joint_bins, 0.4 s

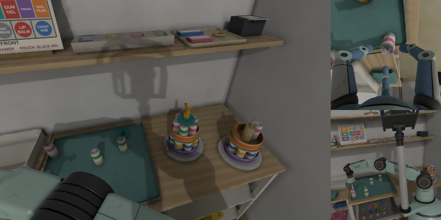R joints -55 62 40 -13 68 -70, 430 573 128, 16 3 -99, -61 79 -8, 70, tips 0 -43 146, 37 21 146, -38 21 146. Torso joints 287. Base. Camera 51 178 730, 72 -29 -63, -37 -93 0

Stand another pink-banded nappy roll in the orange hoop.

129 138 127 127 121 129 100 128 131 128 125 127 128 131 127 128 128 128 128 128
